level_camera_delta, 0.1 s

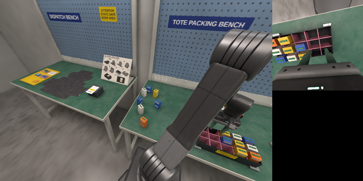R 493 583 339, 0 100 0, -88 0 47, 49. Base. Camera 727, 0 63 77, 100 0 0

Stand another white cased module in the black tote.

R444503530500508500513 B500500500
